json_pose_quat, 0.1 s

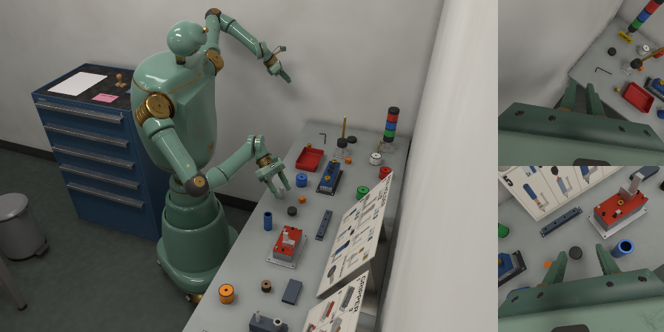R 533 -152 124, 61 -27 -74, -39 -92 1, 54. L 344 525 277, 60 26 -76, 41 -91 1, 19. Base. Camera 903 -1342 1157, -32 74 -59, 93 37 -4
{"right": {"position": [0.533, -0.152, 0.124], "rotation": [0.076, 0.915, -0.186, 0.349], "gripper": 0.054}, "left": {"position": [0.344, 0.525, 0.277], "rotation": [0.068, -0.916, -0.201, -0.340], "gripper": 0.019}, "base": [0.000, 0.000, 0.000]}

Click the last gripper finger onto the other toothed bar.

{"right": {"position": [0.508, -0.102, 0.115], "rotation": [0.093, 0.905, -0.232, 0.345]}, "left": {"position": [0.344, 0.526, 0.277], "rotation": [0.067, -0.916, -0.201, -0.340]}}
